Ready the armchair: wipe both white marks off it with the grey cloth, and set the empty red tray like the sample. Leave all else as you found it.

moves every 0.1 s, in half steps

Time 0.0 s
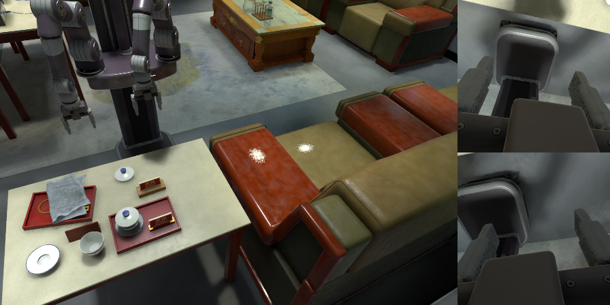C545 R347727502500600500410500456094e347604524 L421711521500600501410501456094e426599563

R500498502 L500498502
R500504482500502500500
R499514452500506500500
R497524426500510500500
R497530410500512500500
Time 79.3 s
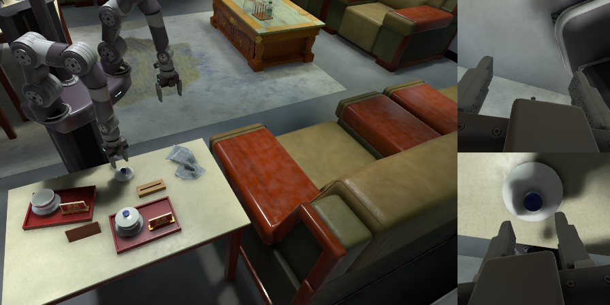C545 R392752476500600500432500426050e383626478 L437721562500600500416500446094e416597564

Re460508505
R498500500
hold
R504504496
R512512486
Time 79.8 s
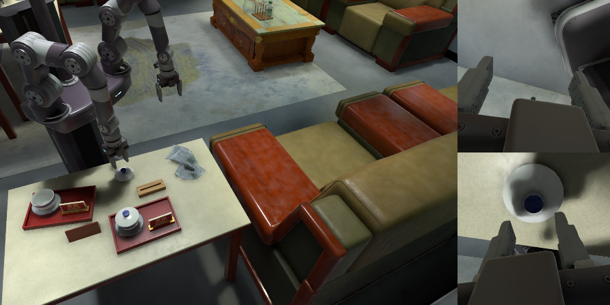C545 R392752476500600500432500426050e383627477 L437721562500600500416500446094e416597564

R514522482
R508526486
R502528494
R498528498
R498522500
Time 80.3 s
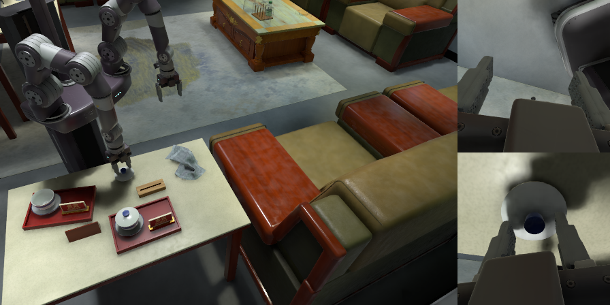C545 R394759473499600500432500427050e386634475 L437721562500600500416500446094e416597564

R498514500
R498508500
hold
hold
hold
R498500500500500498460
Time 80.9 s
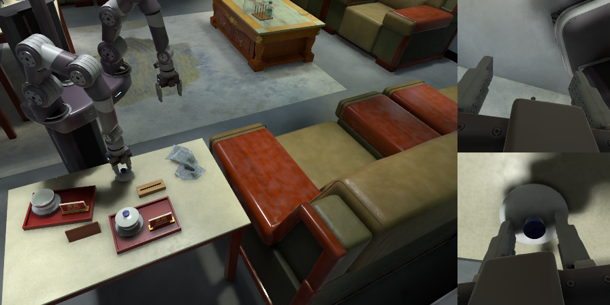C545 R394762473500600500432500427050e385636475 L437721562500600500416500446094e416597564

R500500500500500498460
R500498500500500500460
R500498500500500500490
R498498500500500500490
R498498500500502500490
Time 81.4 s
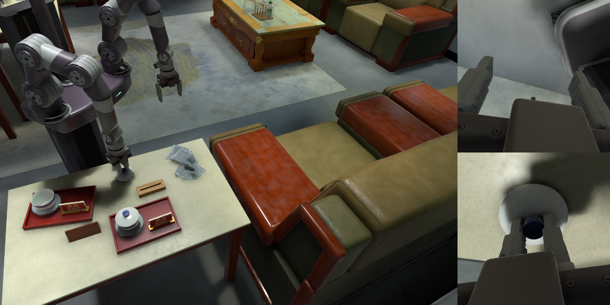C545 R394762473500600500432500426024e385636475 L437721562500600500416500446094e416597564

hold
hold
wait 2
R500494500
R496486496
R486464472
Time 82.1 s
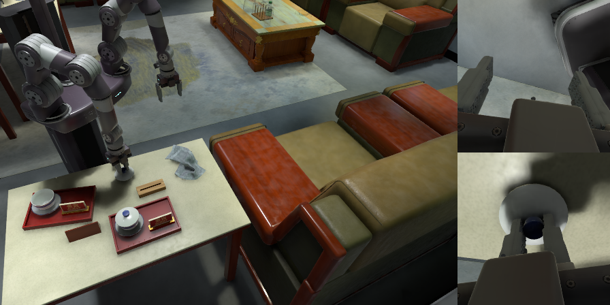C545 R394761473500600500432500427024e385635475 L437721562500600500416500446094e416597564

R473444444e485444452 Le498500500
R463442423e481442432 Le496500500
R455452413e481450422 Le496500500
R449460415e471460422 Le496500500
R443460417e451462431 Le496500500
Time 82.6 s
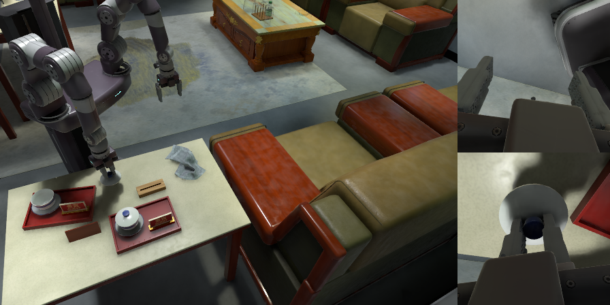C545 R385748453500600500432500427024e378622457 L437721562500600500416500446094e415597564

R437460423500500500500e419468459
R429462427e402474480
R421466433e404478484
R411474439e420482473
R403484446e426488471
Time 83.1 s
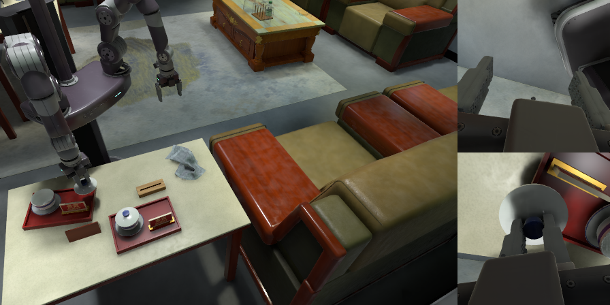C545 R365739435501600500432501427024e357615448 L437721562500600500416500446094e414597564

R397490454e426494475
R392494468e424496483
R390494478
R388492490
R392490498500502502500
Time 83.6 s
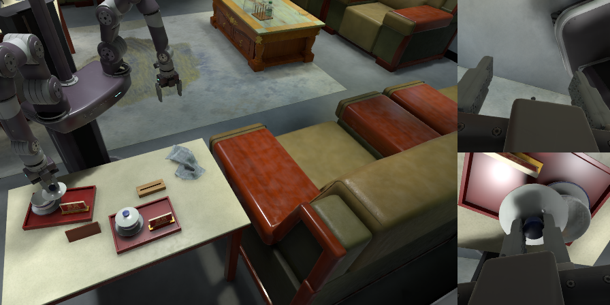C545 R338738427501600500432501427024e337613444 L437721561500600500416500446094e414597564

R410492507
R432492511
R460494507
hold
hold
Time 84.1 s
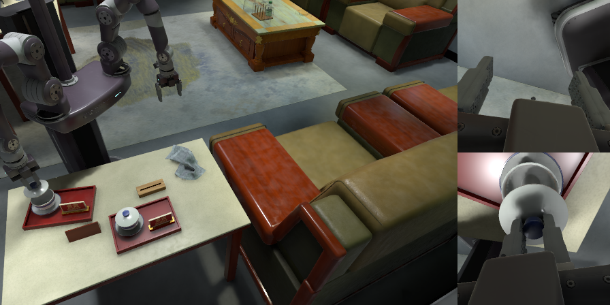C545 R323736428500600500431500428024e327612446 L437721561500600500416500446094e414597564

hold
R510508492
R518516484
R518522484
R512524490
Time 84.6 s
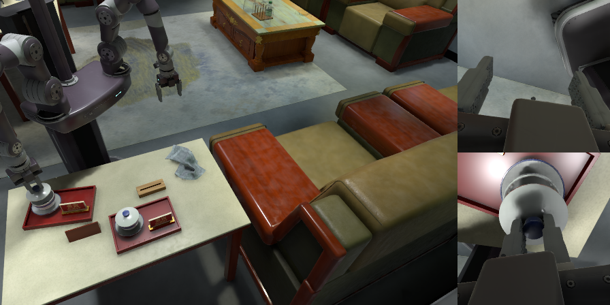C545 R326739426500600500431500428024e329615443 L437721561500600500416500446094e414597564

R506526496
R502526500
R500520500
R500514502
R500506502
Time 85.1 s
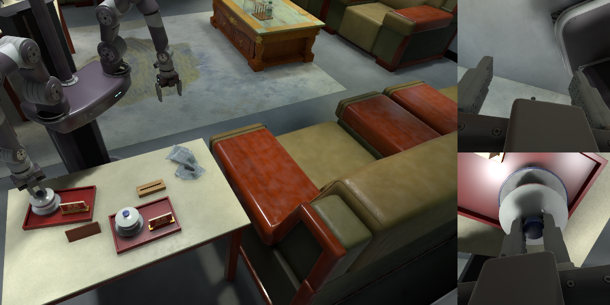C545 R327745425500600500431500428024e329620439 L437721561500600500416500446094e414597564

hold
hold
R500502502500500500520
R500500502
hold
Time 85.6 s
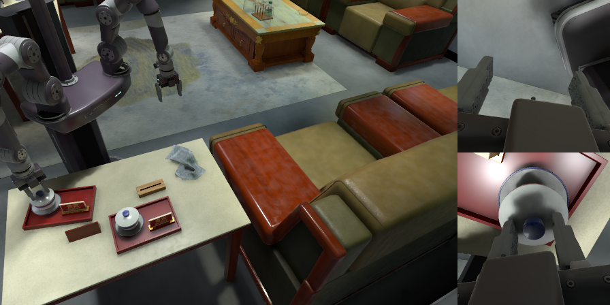C545 R327746425500600499431499428044e329621439 L437721561500600500416500446094e414597564

hold
hold
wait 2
R500480500
R500458500500500500528
R498428500
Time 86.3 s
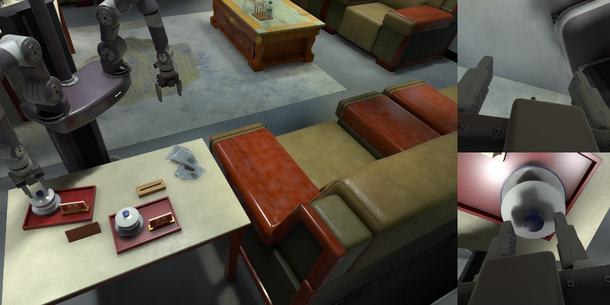C545 R327740425500600499431499428064e329617441 L437721561500600500416500446094e414597564

R498408500502500498540
R500412500502500498522
R500430500
R500462500
hold
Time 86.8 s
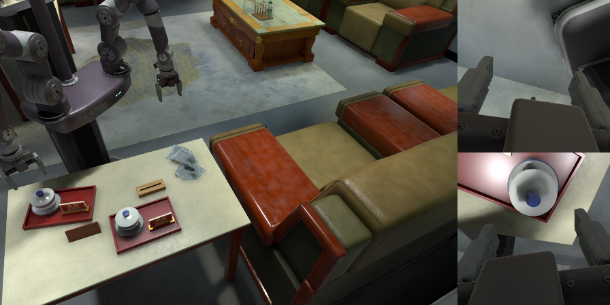C545 R327723425501600500431500428094e331603454 L437721562500600500416500446094e414597564

R500498500
hold
hold
hold
hold
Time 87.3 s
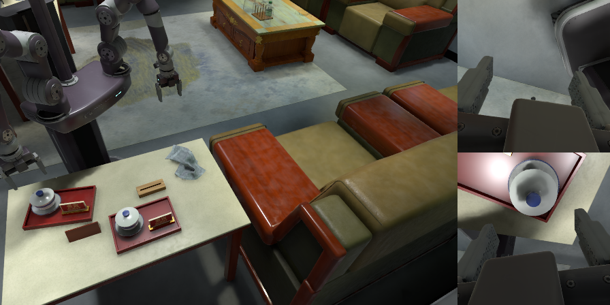C545 R327723425501600500431501428094e331603454 L437721561500600500416500446094e414597564

hold
hold
hold
hold
hold
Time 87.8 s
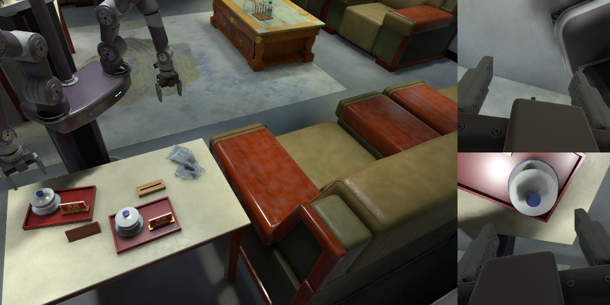C545 R327723425501600500431501428094e331603454 L437721561500600500416500446094e414597564

done
